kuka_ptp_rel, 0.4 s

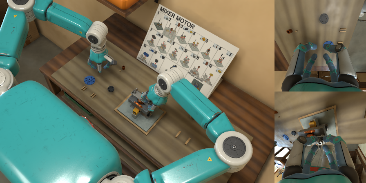R joints 94 54 -78 111 105 -70 -135, 413 -99 155, 0 26 -97, -87 -47 -13, 24, tips 0 -19 123, 18 0 123, 0 19 123, -19 0 124. L joints 96 60 -88 112 -80 79 -66, 423 200 120, 1 3 -100, -72 -70 -3, 29, tips 0 21 123, 21 0 123, 0 -21 124, -21 0 123. Torso joints 437. Base. Camera -55 -352 1034, 45 31 -84, 64 -77 6

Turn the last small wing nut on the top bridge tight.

R: PTP_REL {A1 1.41, A2 0.26, A3 -1.96, A4 0.23, A5 0.61, A6 1.51, A7 12.14}
R: GRIP(18.1)
R: SET_thumb({thumb_x 0.0, thumb_y 5.1, thumb_z 0.0})
R: SET_index({index_x -3.4, index_y 0.0, index_z -0.2})
R: SET_middle({middle_x 0.0, middle_y -4.8, middle_z 0.8})
R: SET_ring({ring_x 6.3, ring_y 0.0, ring_z -1.1})
L: PTP_REL {A1 0.01, A2 0.06, A3 0.02, A4 0.03, A5 0.02, A6 0.01, A7 -0.03}
L: GRIP(28.6)
